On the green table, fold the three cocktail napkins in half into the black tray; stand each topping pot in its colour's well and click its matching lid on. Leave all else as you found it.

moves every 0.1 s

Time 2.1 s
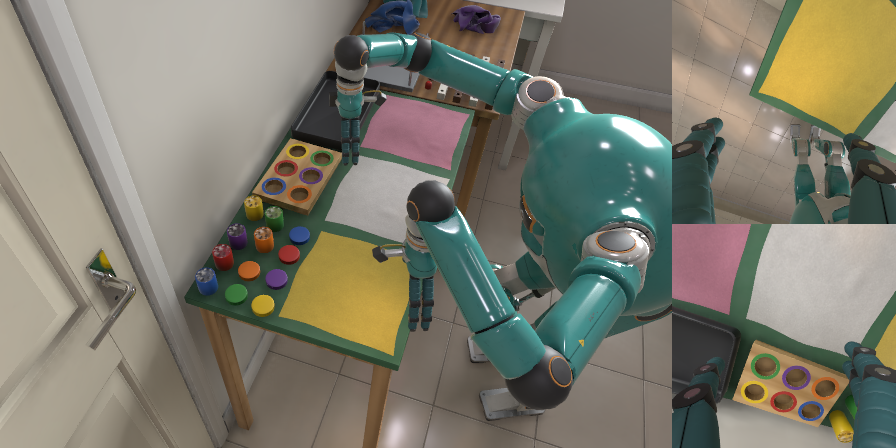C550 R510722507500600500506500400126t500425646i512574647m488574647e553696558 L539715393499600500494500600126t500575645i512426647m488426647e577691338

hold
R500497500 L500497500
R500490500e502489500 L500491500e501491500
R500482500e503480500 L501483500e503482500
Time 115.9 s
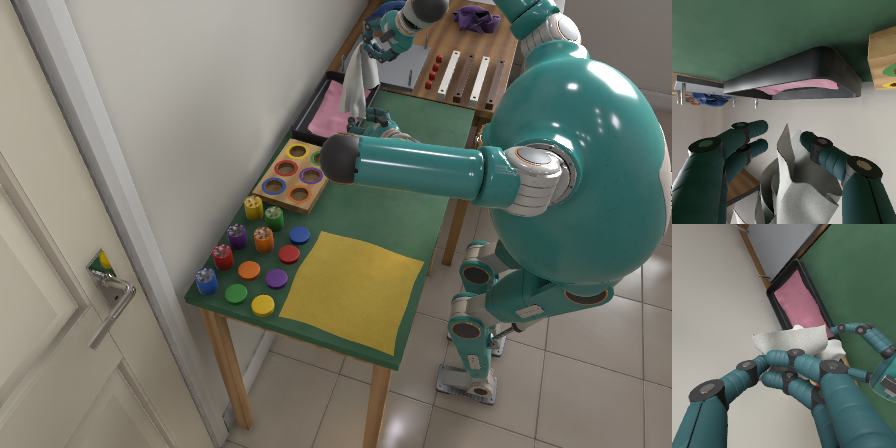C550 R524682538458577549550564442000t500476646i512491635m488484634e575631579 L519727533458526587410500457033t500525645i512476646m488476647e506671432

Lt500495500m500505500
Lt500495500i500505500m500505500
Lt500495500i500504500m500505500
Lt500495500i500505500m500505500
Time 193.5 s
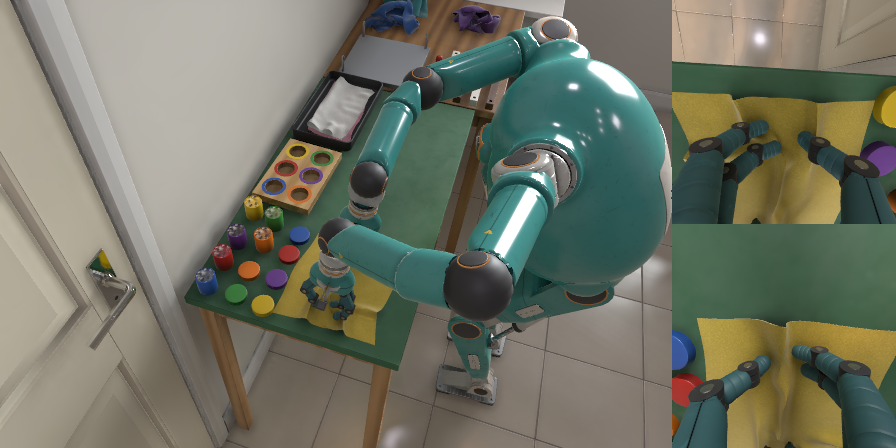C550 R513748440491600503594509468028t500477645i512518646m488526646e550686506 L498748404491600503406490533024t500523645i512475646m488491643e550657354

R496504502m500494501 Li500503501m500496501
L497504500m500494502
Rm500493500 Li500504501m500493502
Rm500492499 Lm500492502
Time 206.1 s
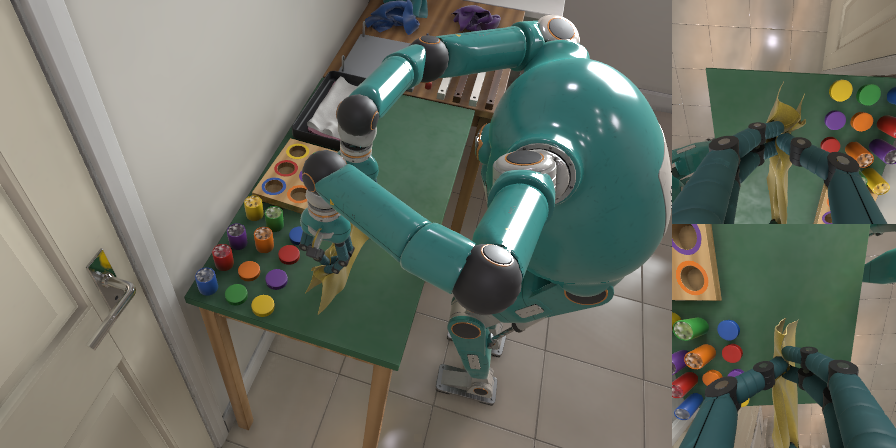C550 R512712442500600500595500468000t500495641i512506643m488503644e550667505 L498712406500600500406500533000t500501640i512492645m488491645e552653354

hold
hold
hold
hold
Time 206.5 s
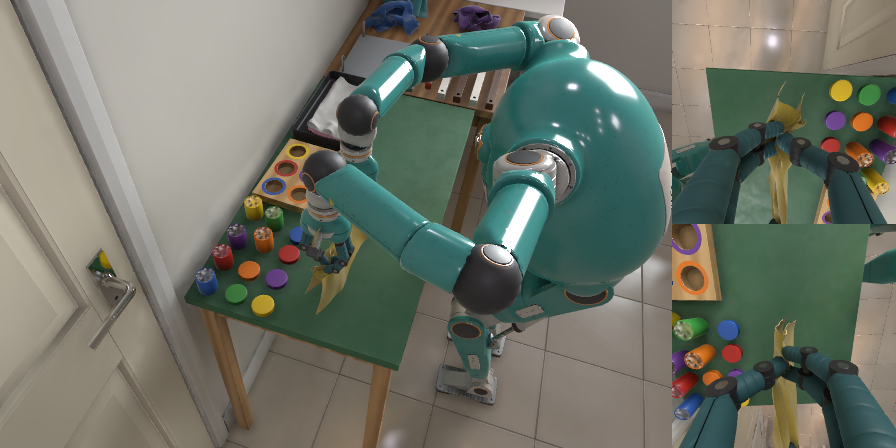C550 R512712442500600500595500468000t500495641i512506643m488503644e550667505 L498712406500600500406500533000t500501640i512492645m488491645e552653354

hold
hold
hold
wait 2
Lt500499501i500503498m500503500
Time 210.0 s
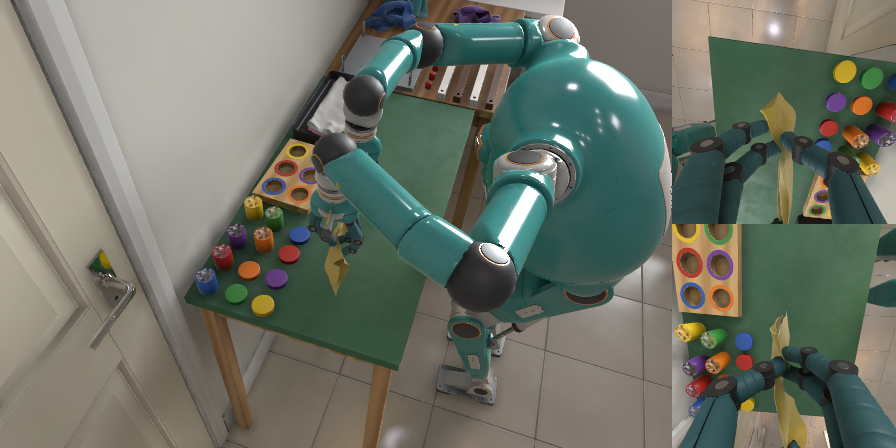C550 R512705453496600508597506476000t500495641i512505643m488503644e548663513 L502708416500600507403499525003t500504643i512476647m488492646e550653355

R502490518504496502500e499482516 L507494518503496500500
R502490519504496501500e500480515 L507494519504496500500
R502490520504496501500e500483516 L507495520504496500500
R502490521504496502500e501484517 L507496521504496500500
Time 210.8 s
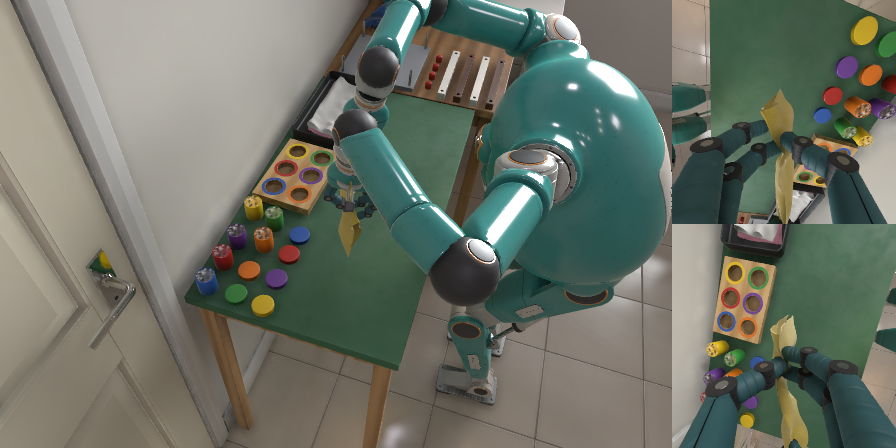C550 R513697472487597521599515493000t500495641i512505643m488504645e549647528 L510704436498598520401496510003t500505643i512476647m488492646e545654358

R501491525507493502500e505484515 L509500526507493501500
R501491525507492502500e505486516 L509500526507493501500
R501491525507492503500e506485516 L510500527507493501500e494497505
R501491525507492503500e508483516 L510500528508493501500
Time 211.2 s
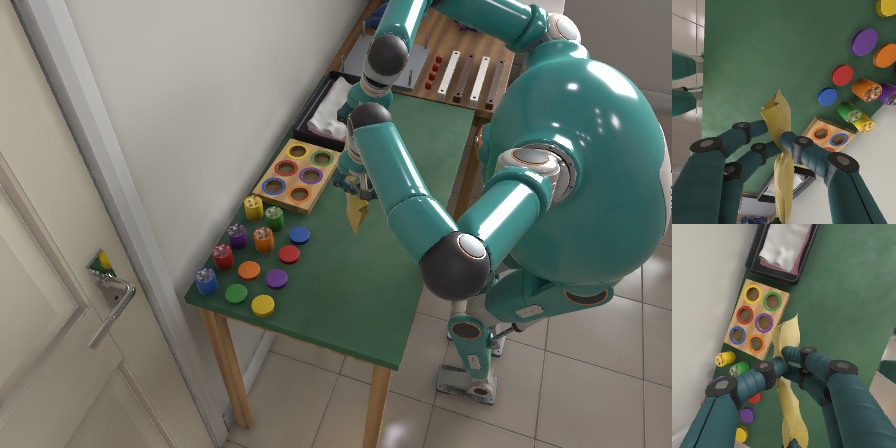C550 R514693483480593529598519506000t500496641i512505643m488504645e552640535 L514704448494595530400494499003t500505643i512476647m488492646e542654360

R501491526507493502500e508485516 L510499529508493501500
R501492526507493502500i500484492m500478488e507489517 L509501529507493501500
R501493526507492503500 L509501530507492501500
R501492526507491503500 L509501530508492501500
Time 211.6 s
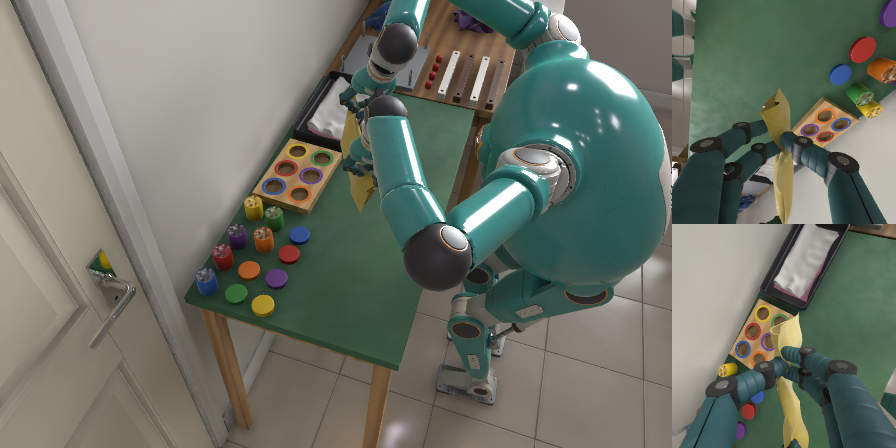C550 R514689495472589536596522520000t500496641i512504643m488504645e555635543 L518704461488591539401493487003t500505643i512476647m488492646e537654364

R501492526507492503500t500521487 L509501530508493501500
R501492525508492503500 L509501531508493501500
R501492525508492502500 L508501531508493501500
R501493524507493502500i500484491m500477487 L508501530507493501500
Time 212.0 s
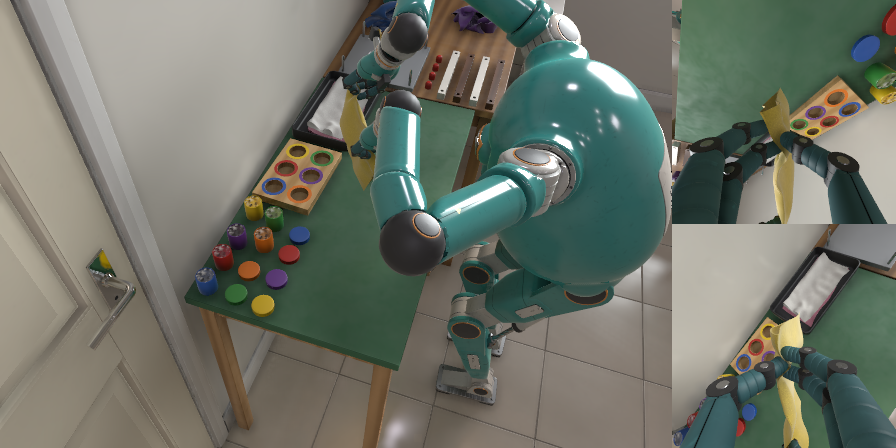C550 R514685506464583542591523534000t500496641i512504643m488504645e558632552 L521705475482586548403494475003t500505643i512476647m488492646e529655371

R500495519505494502500 L506501525506495501500e478517520
R500496515504495501500 L504500520505496501500e473541520
R500496512504495501500e507495509 L503501516504496501500e473561525
R500496512504496501500 L503501515504496501500e475568532
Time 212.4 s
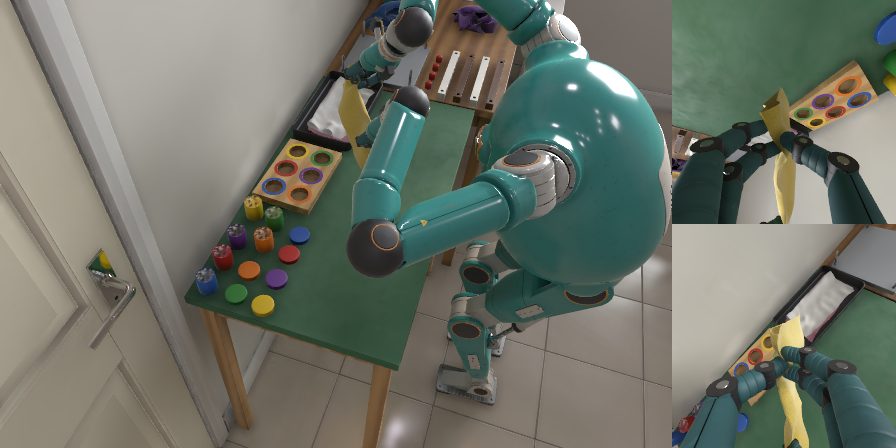C550 R514683513458580544588522543000t500496641i512504643m488504645e561631558 L523705484478583552405494469003t500505643i512476647m488492646e518671381

R500496511504496502500 L503499515505496501500e482569539
R501498510503496501500 L503500514504496501500e487574548
R500497509503496501500 L502500513503496501500e496576559
R500496509503496501500 L502501513503496500500e507575570
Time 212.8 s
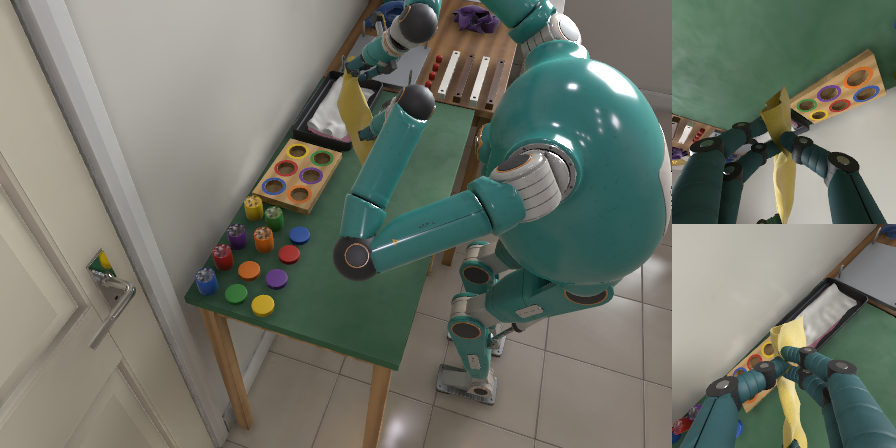C550 R514682518454576545585522549000t500496641i512504643m488504645e564629561 L525705490475579556407496464003t500505643i512476647m488492646e513703402

R500496512504495501500 L502501517504495500500e513559566
R500495517506494502500 L504502524506493501500e511533551
R500493520507492503500 L506501529507493503500e507514536
R501494521507491503500 L507501530507493503500e501500522
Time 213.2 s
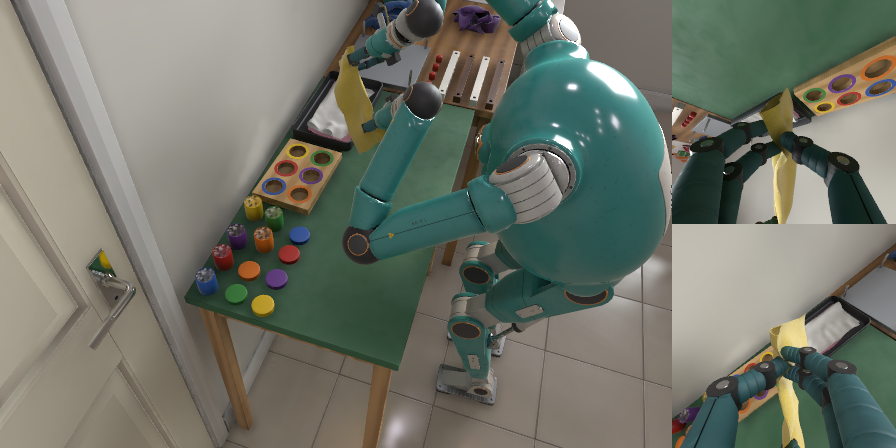C550 R514679525447571547578520559000t500496641i512504643m488504645e567629567 L526705500469573560411499455003t500505643i512476647m488492646e518721424

R500494520507492503500 L506500530508493502500e494488510
R500495519507492502500 L504500529508494502500e492482506
R500495518507492502500 L503500527507494502500e492483507
R500495518506493502500 L504500527507494501500e494484511
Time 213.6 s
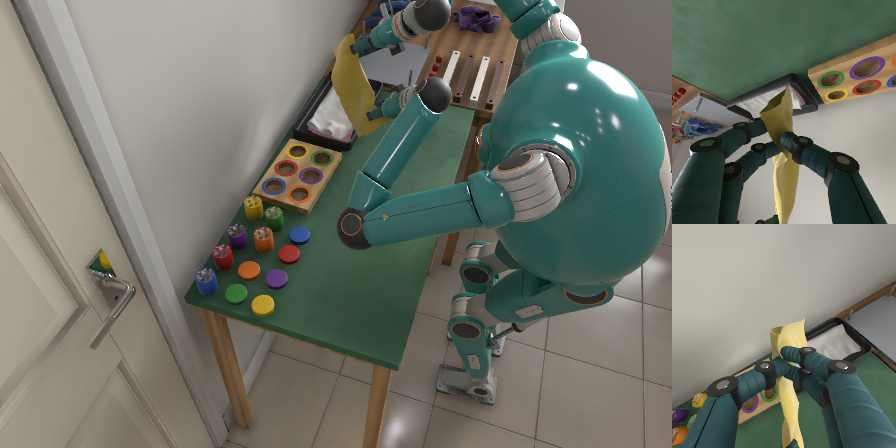C550 R514677533439564547570516570000t500496641i512504643m488504646e573628575 L528705513460566564416502446003t500505643i512476647m488492646e515714429

R500496517505493502500 L504501526507495501500e495487512
R500497516506493502500 L502501525506496501500e497492514
R500497514506494502500 L502500523506496501500e501498517
R499496513505494502500 L502500521506495501500
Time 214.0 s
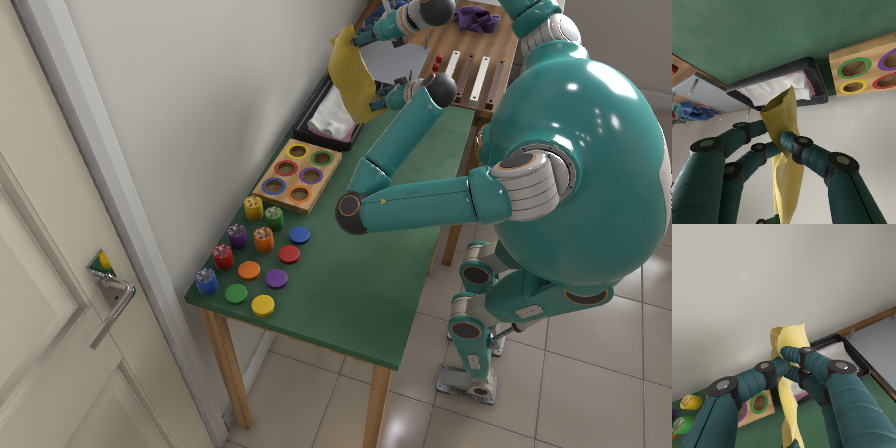C550 R514675540432558546562512578000t500496641i512504643m488504646e579629582 L529705524454559567420506440003t500505643i512476647m488492646e514711435

R500496513504494502500 L502500520506496501500
R501497513504494502500 L501501519505496501500
R500498511504495501500 L501501517504497501500
R500498510503496501500 L501500515504497501500
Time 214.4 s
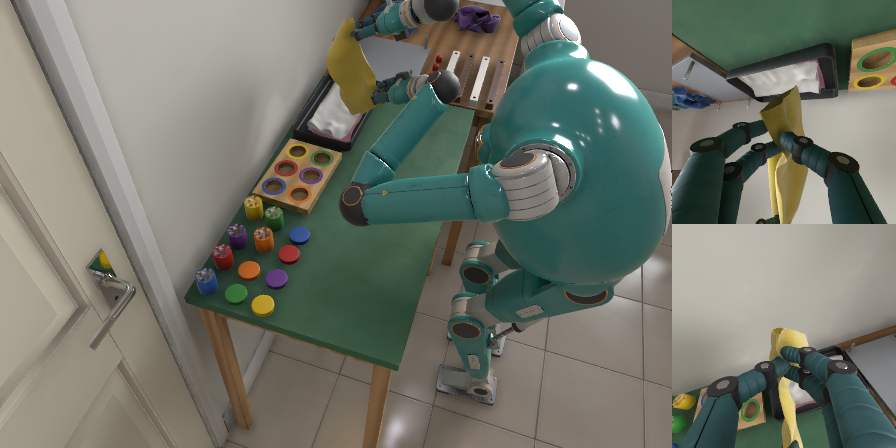C550 R514674545428554543555508583000t500496640i512504643m488504646e584630588 L530705532450553568423510436003t500505643i512476647m488492646e516712442

R500499507502497501500 L500500511503498500500
L500500505502499500500
L500500501
hold
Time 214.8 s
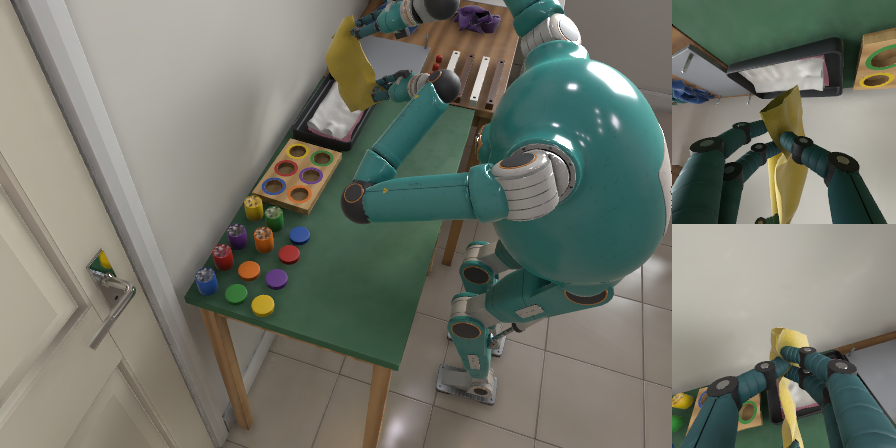C550 R514674547426553542554507584000t500497640i512504643m488504646e586631590 L530705534449552569425511435003t500505643i512476647m488492646e517713445

hold
hold
hold
hold
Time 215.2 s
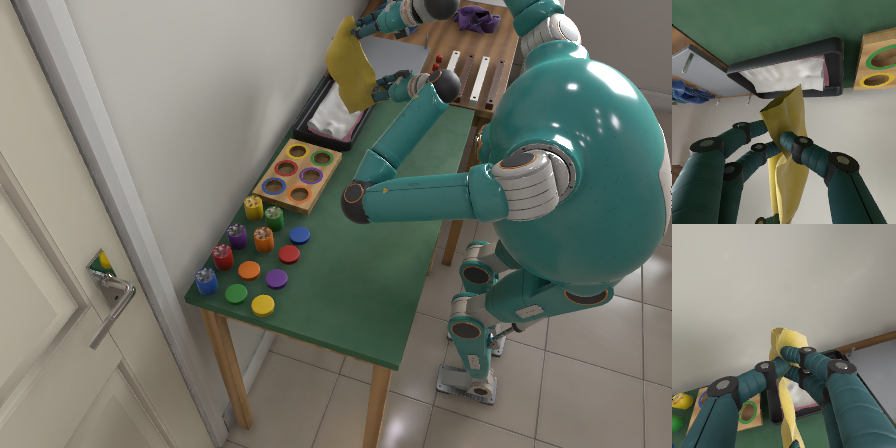C550 R514674547426553542554508584000t500497640i512504643m488504646e586631590 L530705534449551569424511435003t500505643i512476647m488492646e517713444

hold
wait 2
Lt500519503i500504500m500485500
Lt500532502i500496500m500474500
Lt500527501i500494500
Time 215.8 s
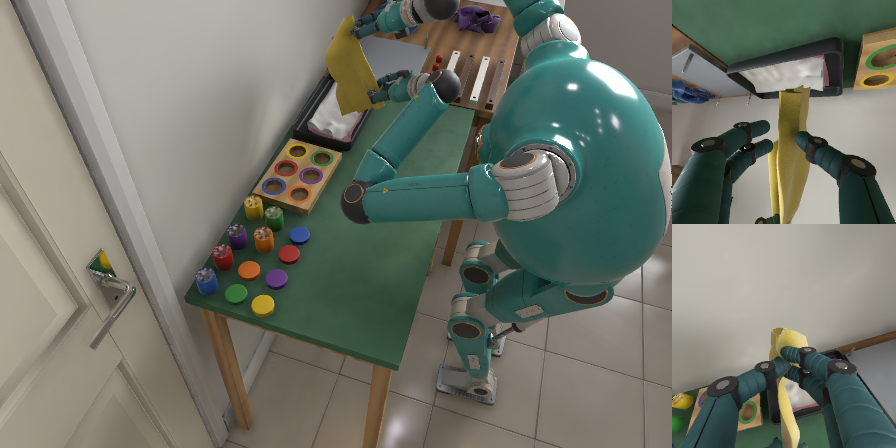C550 R514674547426553542554508584000t500497640i512504643m488504646e586631590 L530705534449552569424511435034t500527645i512475647m488476646e517713444

Lt500511500m500488500
Lm500498500
Lt500498500
Li500499500
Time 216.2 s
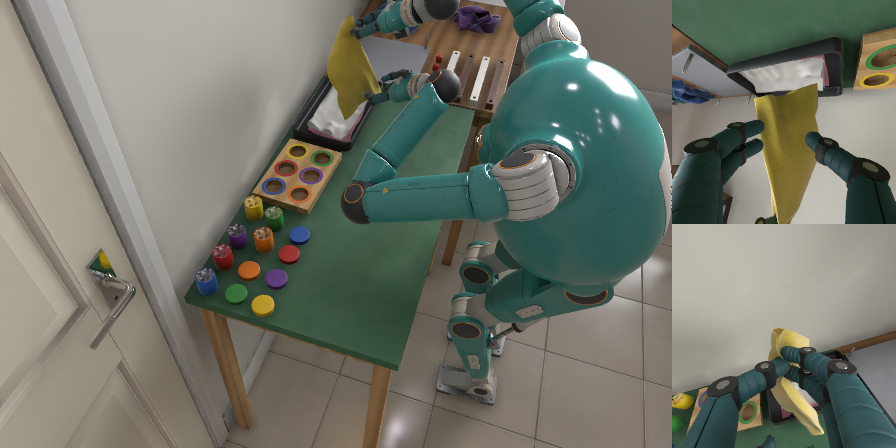C550 R514674547426553542554508584000t500497640i512504643m488504646e586631590 L530705534449552569424511435045t500532645i512471647m488470646e517713444

Lt500499500
hold
hold
hold
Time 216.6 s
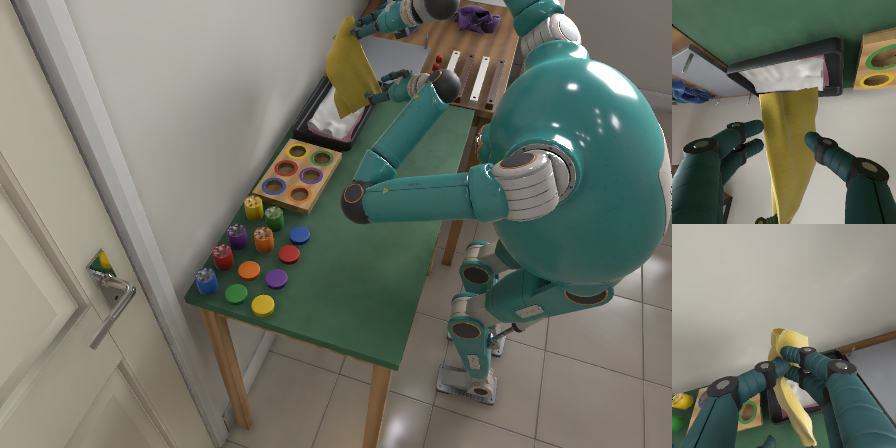C550 R514674547426553542554508584000t500497640i512504643m488504646e586631590 L530705534449552569424511435044t500531645i512470647m488470646e517713444

hold
hold
hold
hold
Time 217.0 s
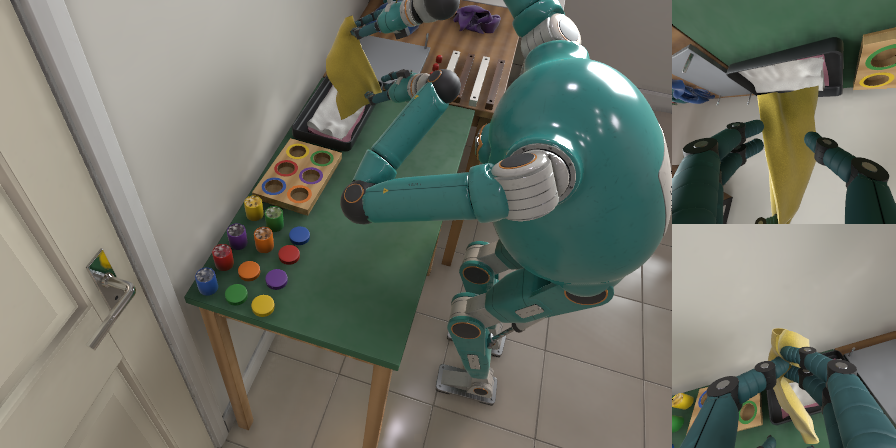C550 R514674547426553542554508584000t500497640i512504643m488504646e586631590 L530705534449552569424511435044t500531645i512470647m488470646e517713444

hold
hold
hold
hold
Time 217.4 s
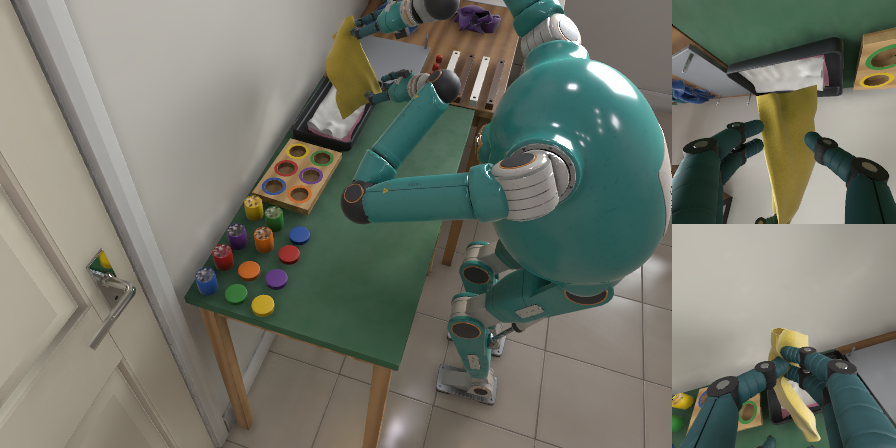C550 R514674547426553542554508584000t500497640i512504643m488504646e586631590 L530705534449552569424511435044t500531645i512470647m488470646e517713444

hold
hold
hold
hold
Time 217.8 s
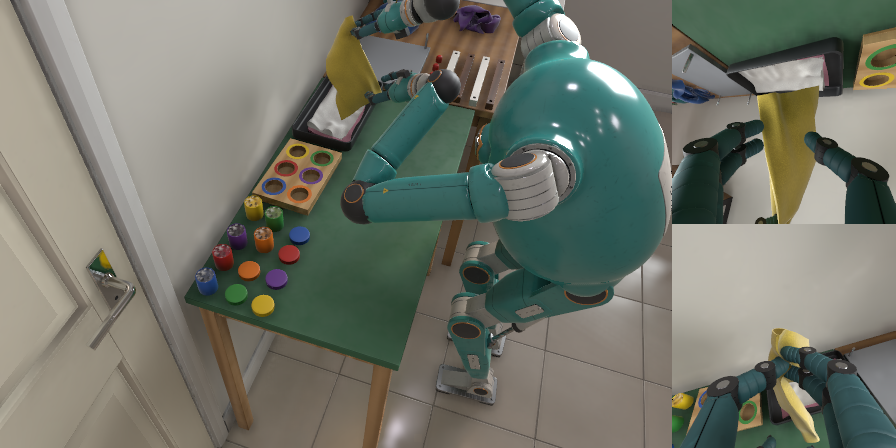C550 R514674547426553542554508584000t500497640i512504643m488504646e586631590 L530705534449552569424511435044t500531645i512470647m488470646e517713444

hold
hold
hold
hold
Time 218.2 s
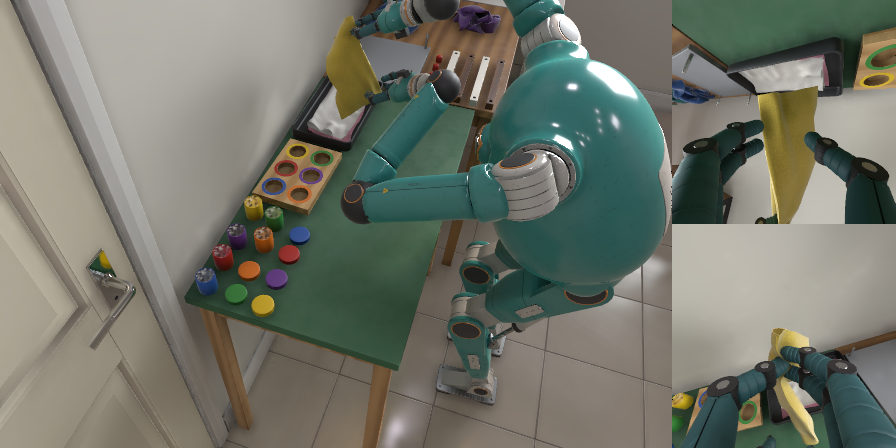C550 R514674547426553542554508584000t500497640i512504643m488504646e586631590 L530705534449552569424511435044t500531645i512470647m488470646e517713444

hold
hold
hold
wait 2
Le496493498
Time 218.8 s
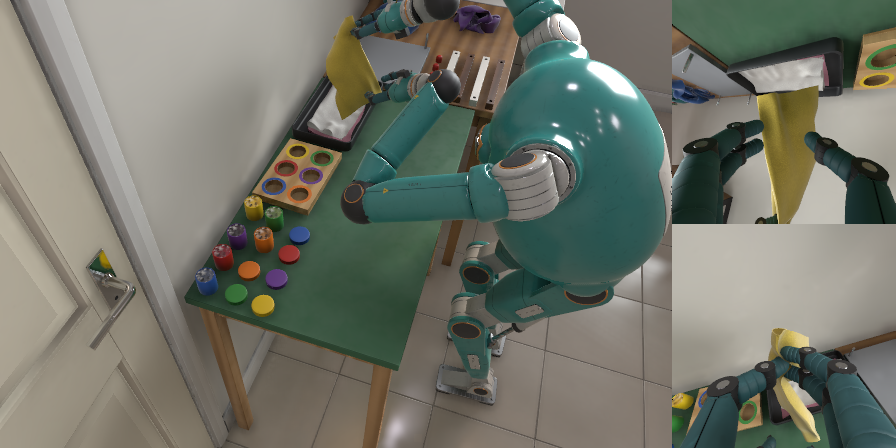C550 R514674547426553542554508584000t500497640i512504643m488504646e586631590 L530705534449552569424511435044t500531645i512470647m488470646e517713444

L500500501e489477495
Le484464493
R500500500 L500500500e484459493
L501500500e486458493
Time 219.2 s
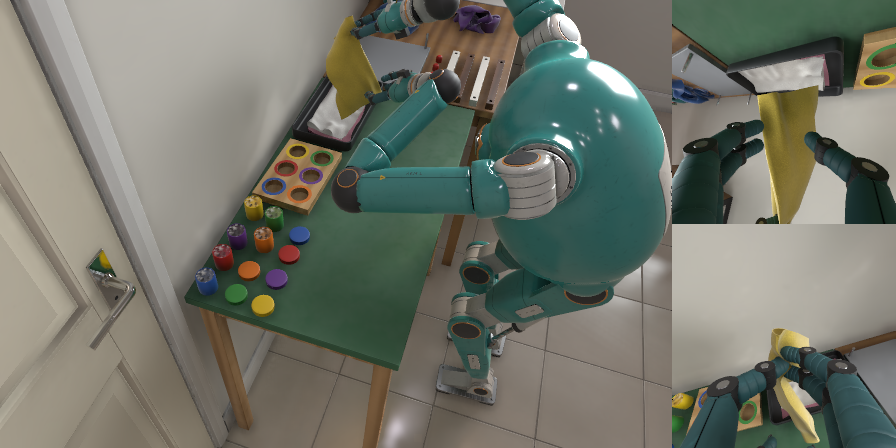C550 R514674547426553542554507584000t500497640i512504643m488504646e586631590 L529705534448551569425511435044t500531645i512470647m488470646e511699442

Le490457495
Le492457495
L501500500500501500500e495457496
Le498456498
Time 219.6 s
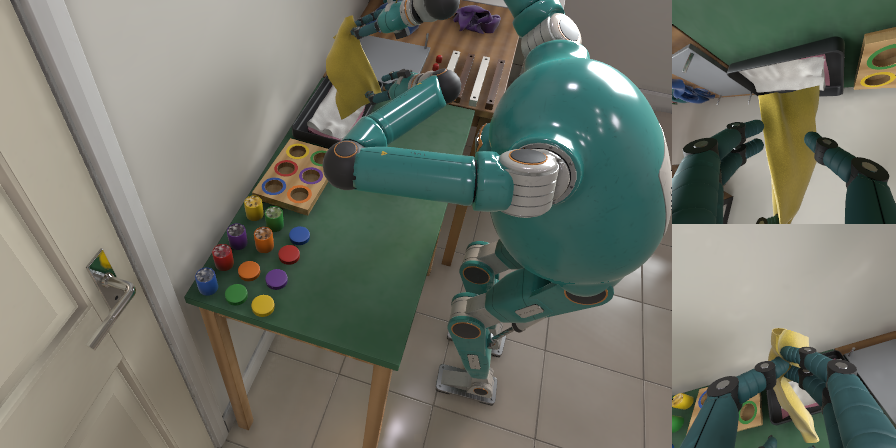C550 R514673547426553542554508584000t500497640i512504643m488504646e586631590 L530705534449551569425511435044t500531645i512470647m488470646e508681440

Le500456499
Le503457501
Le505458501
L501500500e507458502
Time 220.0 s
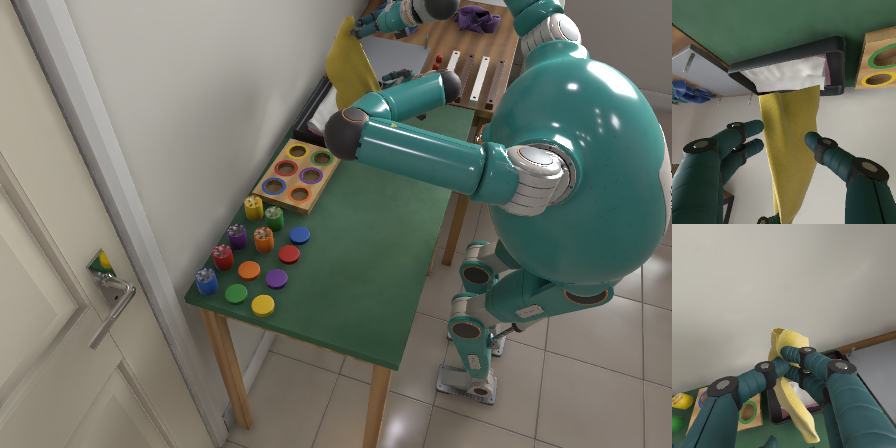C550 R514673547426553542554507584000t500497640i512504643m488504646e586631590 L530705534448551569424511435044t500531645i512470647m488470646e509662441

Le509461503
R500500500500499500500 L499501497500503500500e505475494
R500500499500498500500 L496502492500505500500e500487483
R500500499500497500500 L495502489501507500500
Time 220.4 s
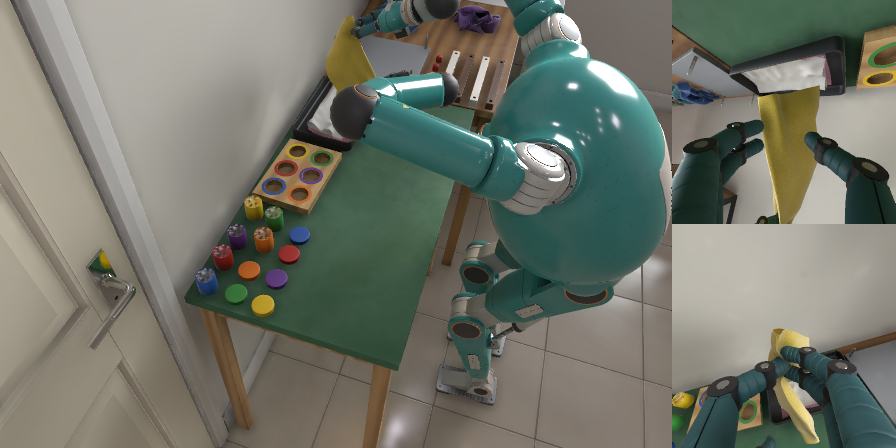C550 R514673547426553541553508585000t500497640i512504643m488504646e586631590 L529705533451551571422511438044t500531645i512470647m488470646e511651438

R500500499500497500500 L495503488502508500500
R501499499501497500500 L495502488502508500500
R501499499501497500500 L495503487502509500500
R501499498500497500500 L495503486503510501500
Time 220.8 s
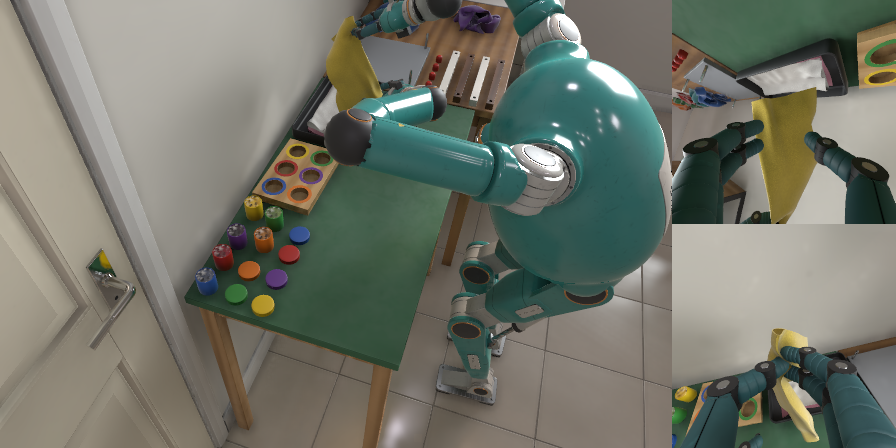C550 R514673546424552538549507587000t500497640i512504643m488504646e588632591 L527707527461549578415513449044t500531645i512470647m488470646e509654424

R501500498500497500500 L494504485503511501500
R501500498500496500500 L493504485503511500500
R501499498500496500500 L493504485503512500500
R501499498500496500500 L494505486503513501500
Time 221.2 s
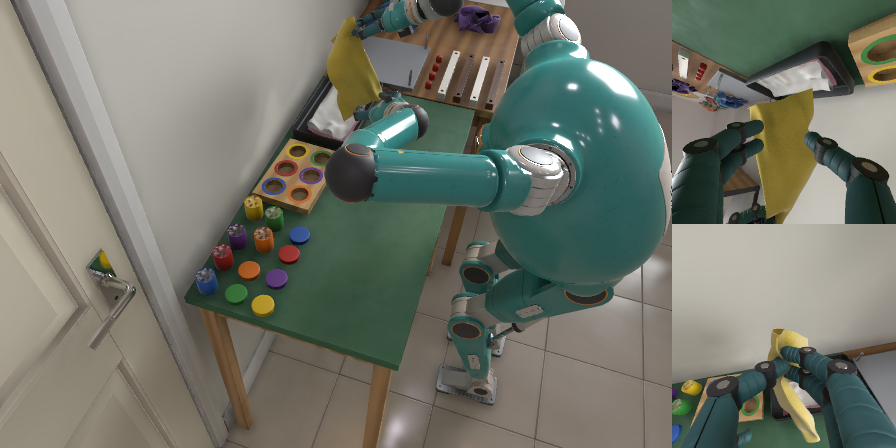C550 R515673545422552534544507590000t500497640i512504643m488504646e590632593 L525708521474545586407514465044t500531645i512470647m488470646e509658407

R501499497500496500500 L493505486504513501500
R501499497500496500500 L493504487504513500500
R501499497500496500500 L493504487503513500500
R501499497500495500500 L492505488503514501500
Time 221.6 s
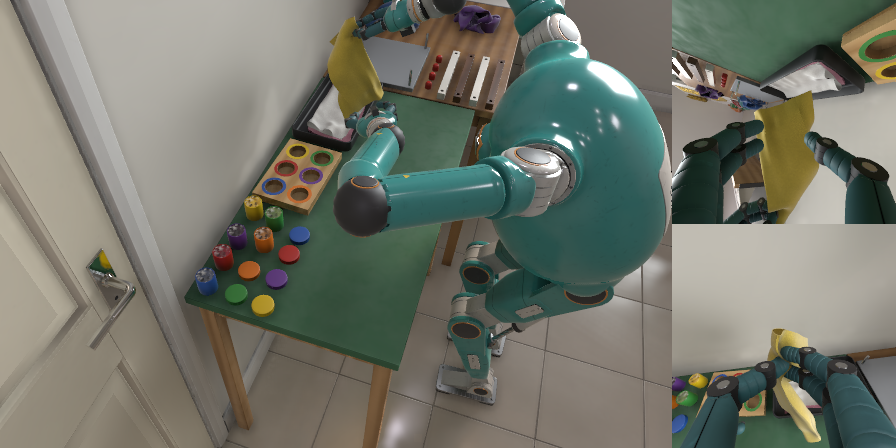C550 R515672544420552529538507592000t500497640i512504643m488504646e592633594 L522710515492540591402515484044t500531645i512470647m488470646e513662393

R502500497500495500500 L491506488504514501500
R502500497500496500500 L490505488504514500500
R501499496500496499500 L489505489504515500500
R501499496500497499500 L489505490504515500500
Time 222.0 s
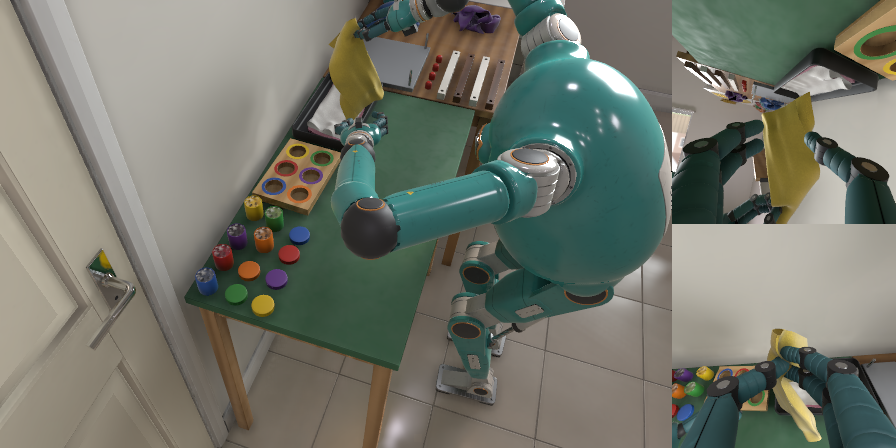C550 R516672542418553524532507594000t500497640i512504643m488504646e593633596 L518712510511534593401514507044t500531645i512470647m488470646e516666386

R502499496500497500500 L488505491504515500500e500516495
R502498495500496500500 L488506492504515501500
R502498495500497500500 L489506493504514501500
R502498495500497500500 L489505496504514500500
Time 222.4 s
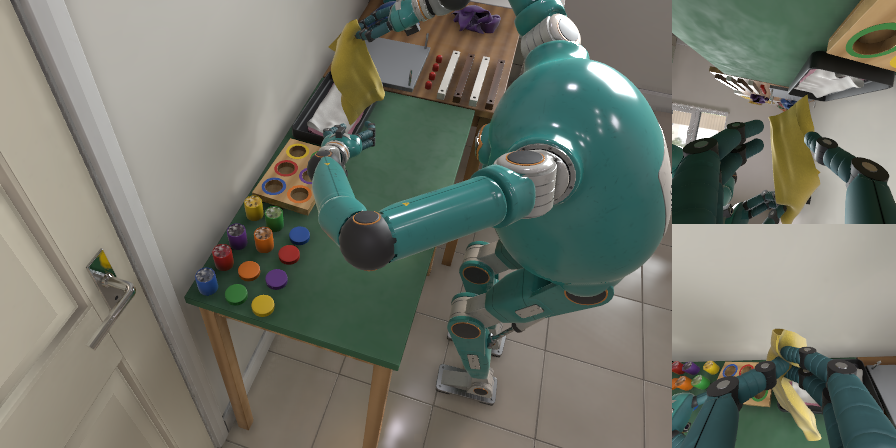C550 R516672540417553520528507596000t500497640i512504643m488504646e594633596 L513714506531529590405512529044t500531645i512470647m488470646e515673386

R502499495500497500500 L490505498503514500500
R502499495500497500500 L491505500503514500500
R502498494500497500500 L492505502504514500500
R502498494500497500500 L493506503504513500500
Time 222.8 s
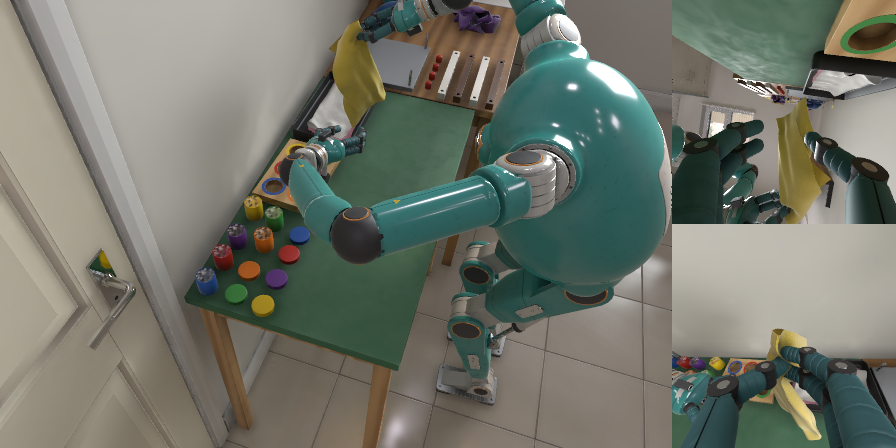C550 R517671537417553516523507597000t500497640i512504643m488504646e595633596 L509716506550525583414510550044t500531645i512470647m488470646e511678394

R502499494500497500500 L493506504503513501500
R503499495500497500500 L493506505503512501500
R503498495500497500500 L493505505503512500500
R502498494500497500500e503495499 L494505505503512500500
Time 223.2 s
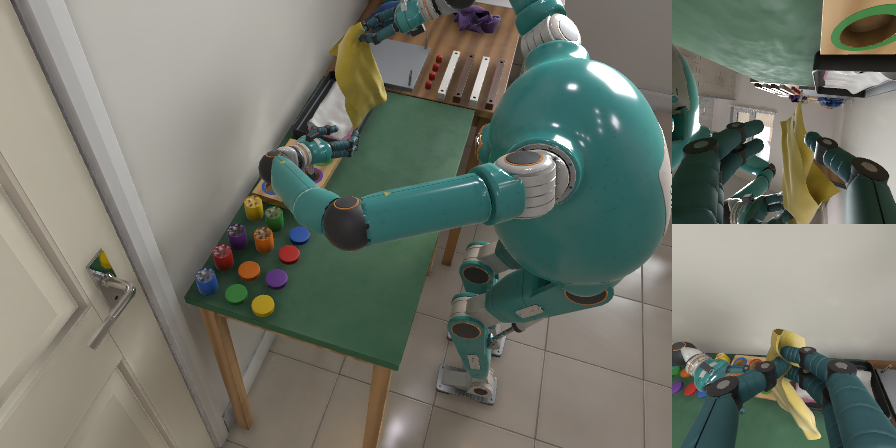C550 R518670535416553513519507598000t500497640i512504643m488504646e595633596 L507719508565521573425506566044t500531645i512470647m488470646e508684406

R501498494500497500500e504493498 L495505506503511501500
R502499495500498500500e503494498 L495505507503510501500
R502499495500498500500e502496498 L495505507503509500500
R502499495500498500500i500483491e502496498 L495504507502508500500
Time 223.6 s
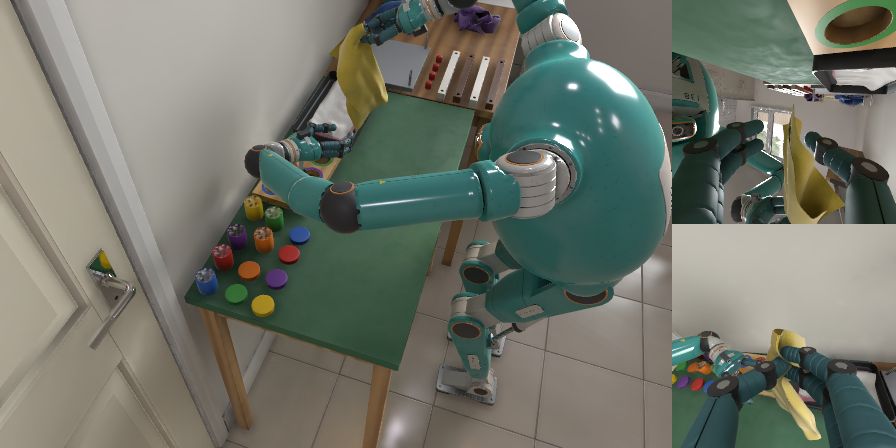C550 R519670532415552510516507598000t500497640i512504643m488504646e596630595 L504721510576519562436502577044t500531645i512470647m488470646e507688419

R501499496500498500500e503496499 L496504507502508500500
R501498496500498500500 L497503507502508500500
R501499497t500520487m500476486 L498503506501506500500
R501500498500499500500 L499502504501503500500
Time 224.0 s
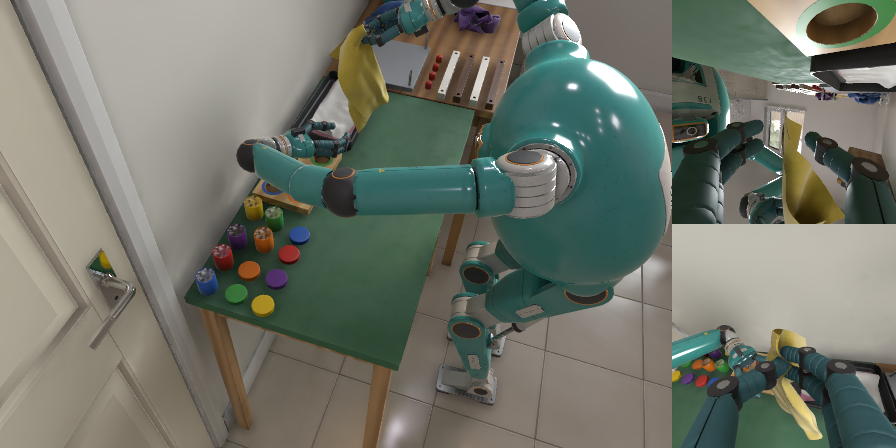C550 R519669531415553508513507599000t500497640i512504644m488504646e597629595 L503722513582518554445500584044t500531645i512470647m488470646e507692432

hold
hold
hold
hold
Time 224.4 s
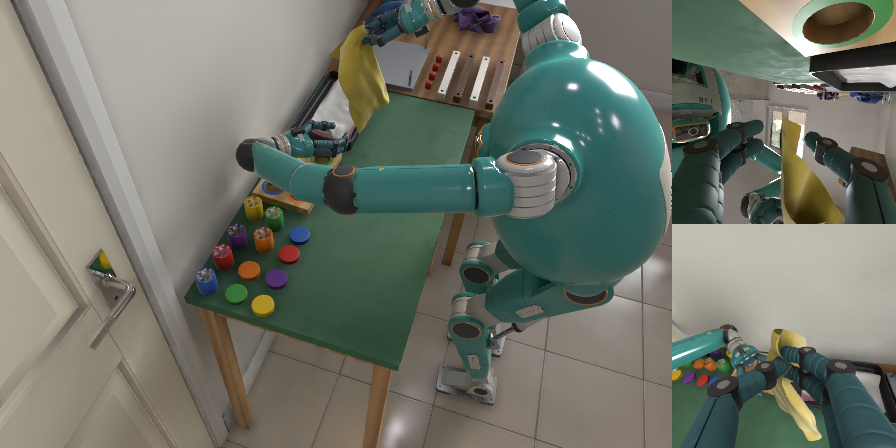C550 R520669530415552507513507599000t500497640i512504644m488504646e597629595 L503722513583517554446500584044t500531645i512470647m488470646e508692433

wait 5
L503501502t500496500i500505500m500505500
L506501504
L508501506t500496500i500505500m500505500
L510501507t500496500i500505500m500505500
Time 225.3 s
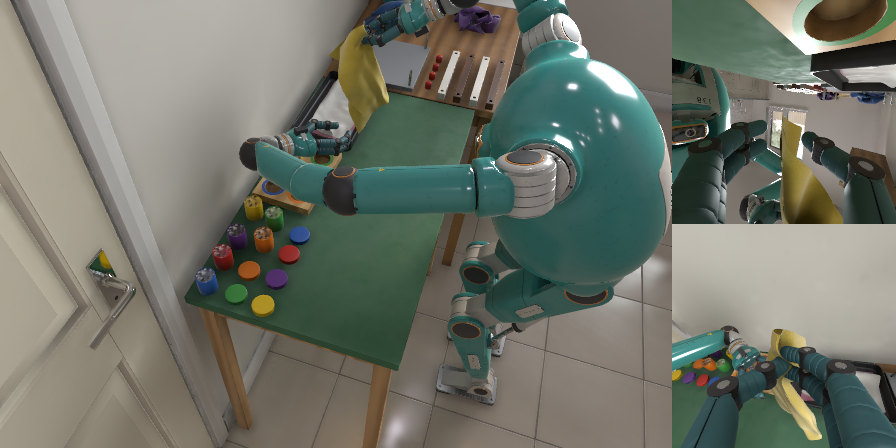C550 R520669530415552507513507599000t500497640i512504644m488504646e597629595 L505723515583517554446500584036t500527645i512475647m488475646e508692432

L512502508t500496500i500504500m500504500
L512503508t500500501i500501500m500500501
L512503509t500492498i500507498m500506498
L512502509t500498500i500501500m500502500
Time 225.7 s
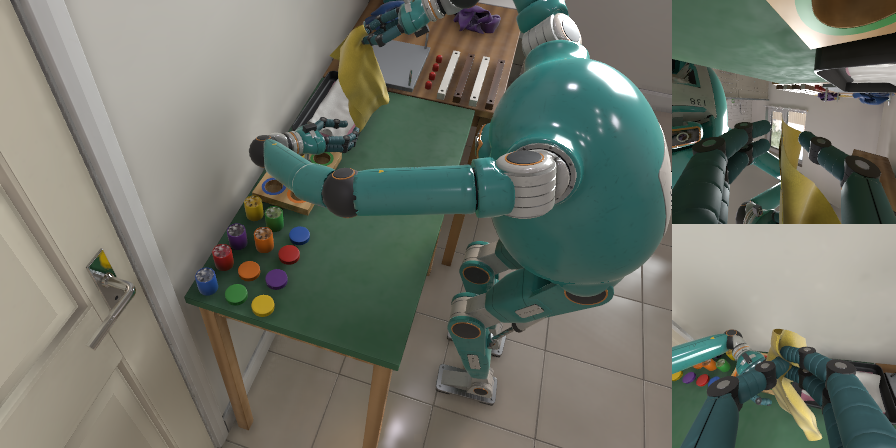C550 R520669530415552507513507599000t500497640i512504644m488504646e597629595 L511724518583517554446500584028t500523645i512479646m488478646e508693431

L512502508t500492497i500506498m500507498
L511502507t500501501i500498501m500499501
L509502507t500502501
L507501505
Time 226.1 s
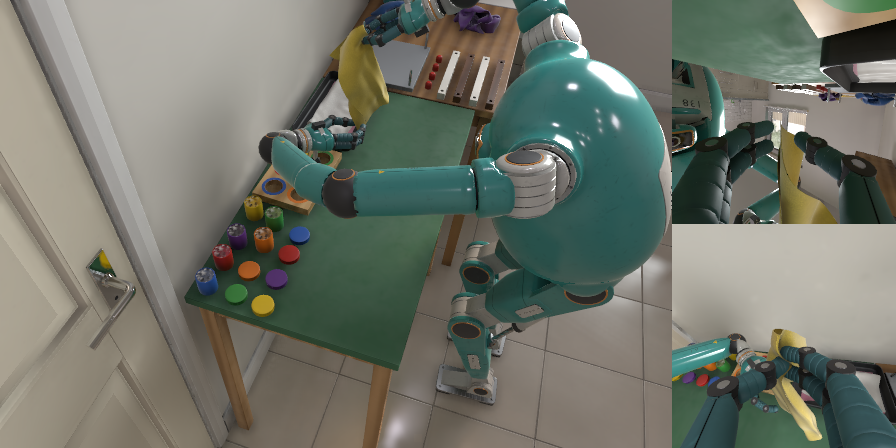C550 R520669530415552507513507599000t500497640i512504644m488504646e597629595 L515725522583517554446500584023t500521645i512480646m488481646e508693431

L504501503
hold
L500500500
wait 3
Lt500495500i500505500m500505500
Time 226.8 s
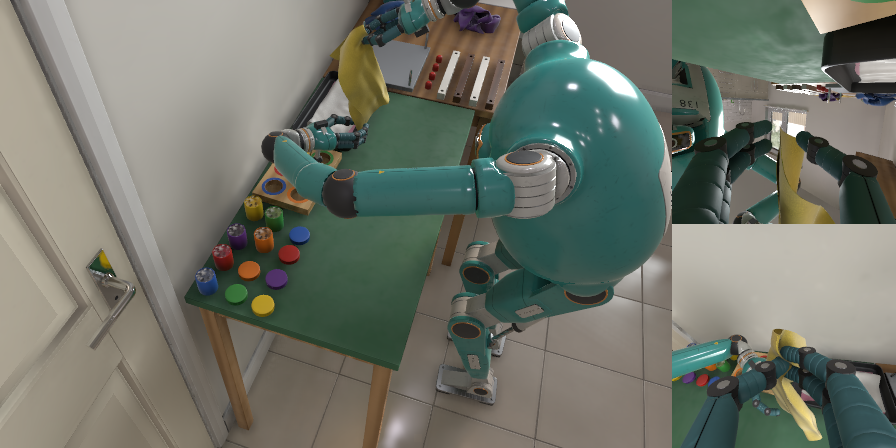C550 R520669530415552507513507599000t500497640i512504644m488504646e597629595 L516725522583517554446500584025t500522645i512479647m488480647e508693431

hold
Lt500495500i500505500m500505500
Lt500495500i500505500m500505500
Lt500495500i500505500m500505500
